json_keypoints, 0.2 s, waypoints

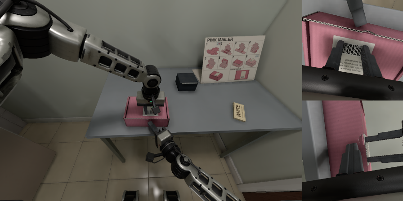R 367 3 58, 85 52 -14, 12 7 99, 0. L 417 2 90, 2 0 -100, 1 100 0, 34. Base. Head 0 49. Camera 117 0 512, 66 0 -75, 0 -100 0
{"right": {"points": [265.5, -59.3, 74.5, 365.8, 2.0, 48.1, 368.1, 3.4, 67.9]}, "left": {"points": [413.8, 2.1, 209.9, 417.1, 29.0, 89.9, 416.4, -25.0, 89.9]}, "base": [0.0, 0.0, 0.000], "head": [0.001, 0.849]}

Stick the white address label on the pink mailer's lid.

{"right": {"points": [264.2, -65.4, 78.2, 364.6, -4.4, 51.9, 366.9, -2.9, 71.7]}, "left": {"points": [411.9, 2.8, 209.5, 412.3, 29.8, 89.5, 411.6, -24.2, 89.5]}}
